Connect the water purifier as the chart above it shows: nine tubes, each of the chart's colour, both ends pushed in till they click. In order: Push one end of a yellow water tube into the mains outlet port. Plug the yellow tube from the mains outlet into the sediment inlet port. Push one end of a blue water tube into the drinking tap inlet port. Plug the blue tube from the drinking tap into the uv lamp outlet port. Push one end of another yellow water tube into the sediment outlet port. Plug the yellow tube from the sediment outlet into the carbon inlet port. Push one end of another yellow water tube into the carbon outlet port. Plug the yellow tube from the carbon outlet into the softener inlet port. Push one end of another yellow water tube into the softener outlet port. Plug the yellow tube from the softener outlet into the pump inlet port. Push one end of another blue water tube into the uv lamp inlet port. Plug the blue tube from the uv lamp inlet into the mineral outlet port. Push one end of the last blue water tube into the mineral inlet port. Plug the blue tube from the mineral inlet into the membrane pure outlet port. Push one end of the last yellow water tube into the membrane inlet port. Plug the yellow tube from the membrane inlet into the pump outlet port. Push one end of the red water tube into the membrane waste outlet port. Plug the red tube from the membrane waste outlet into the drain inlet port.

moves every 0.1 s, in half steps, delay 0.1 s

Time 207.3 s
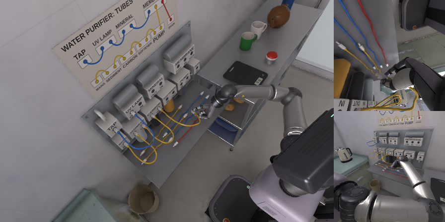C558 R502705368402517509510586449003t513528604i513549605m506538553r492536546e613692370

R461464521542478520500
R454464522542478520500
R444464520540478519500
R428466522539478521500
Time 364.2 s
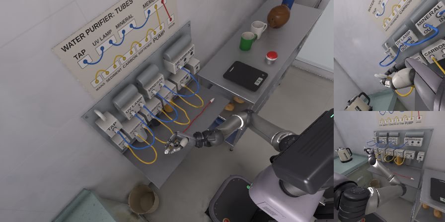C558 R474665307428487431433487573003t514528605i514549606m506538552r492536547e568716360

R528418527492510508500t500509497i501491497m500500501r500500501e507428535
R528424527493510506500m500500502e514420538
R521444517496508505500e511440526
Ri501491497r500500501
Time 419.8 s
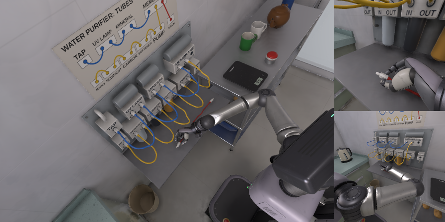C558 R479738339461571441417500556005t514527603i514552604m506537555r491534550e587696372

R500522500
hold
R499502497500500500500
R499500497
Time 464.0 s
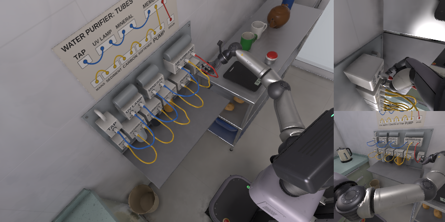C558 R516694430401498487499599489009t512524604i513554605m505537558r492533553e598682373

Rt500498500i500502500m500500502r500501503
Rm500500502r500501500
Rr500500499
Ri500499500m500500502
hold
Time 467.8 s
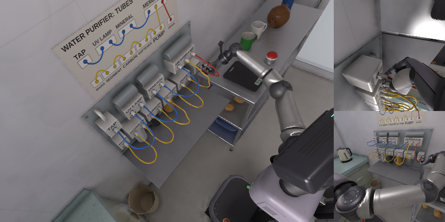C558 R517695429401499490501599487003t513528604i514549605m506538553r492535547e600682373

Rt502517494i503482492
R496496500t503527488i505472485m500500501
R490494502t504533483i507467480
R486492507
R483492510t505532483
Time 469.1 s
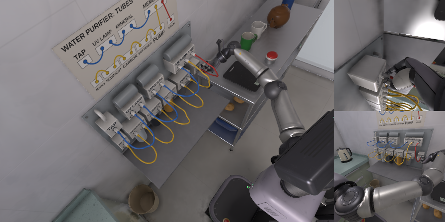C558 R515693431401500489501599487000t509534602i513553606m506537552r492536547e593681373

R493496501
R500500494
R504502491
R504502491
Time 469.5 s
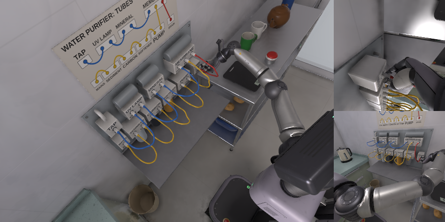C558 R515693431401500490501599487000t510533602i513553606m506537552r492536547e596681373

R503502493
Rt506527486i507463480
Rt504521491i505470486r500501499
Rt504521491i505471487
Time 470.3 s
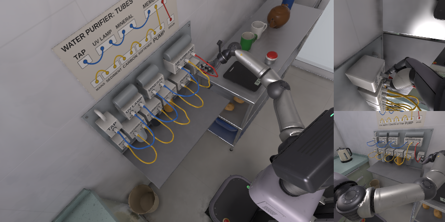C558 R515694430400499490501599488002t511530604i515550607m506538552r492537546e598682373

Rt501484500i499514499m500498508r500499506
R502498496t502479500i500520499m500499505r500498508
R517498501t501480500i499521499
R543498505t500489500i499511499m499500504
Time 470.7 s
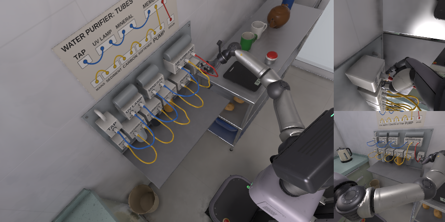C558 R515694430400499490501599488024t513514604i513565606m506536559r492534553e598682373

R573498507t500497500i500503500
R597496502m500500503
R610494490
R617492475
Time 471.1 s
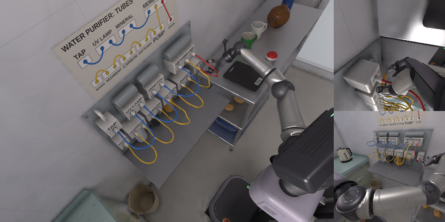C558 R527694432400499490501599488033t513508604i513571605m505536562r492534555e608682372

R617490458
R613486443
R607484430
R600482421
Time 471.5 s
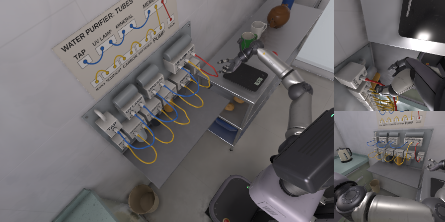C558 R546693426400499491501599488033t513508604i513571605m505536562r492534555e627683365

R596482415
R595482414
R578484427
R548490453
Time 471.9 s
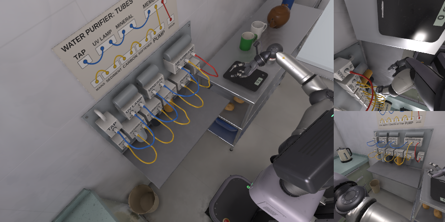C558 R562690413400499491500599488033t513508604i513571605m505536562r492534555e643683353

R520494478
hold
hold
hold
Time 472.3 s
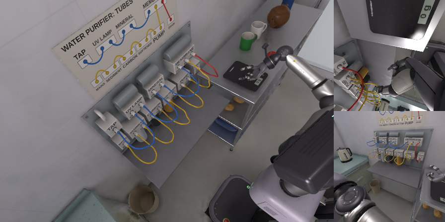C558 R567689409400499490501599488033t513508604i513571605m505536562r492534555e645683351

hold
hold
hold
hold
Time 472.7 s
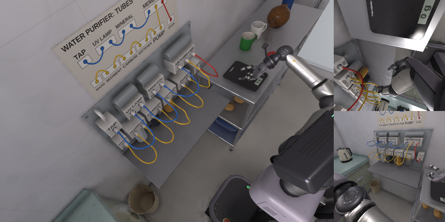C558 R567689409400499490501599488033t513508604i513571605m505536562r492534555e645683351

hold
hold
hold
hold
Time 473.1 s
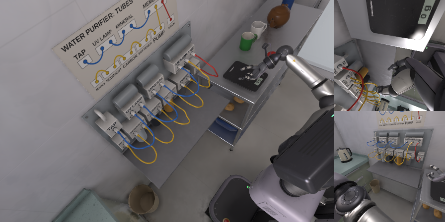C558 R567689409400499490501599488033t513508604i513571605m505536562r492534555e645683351

done
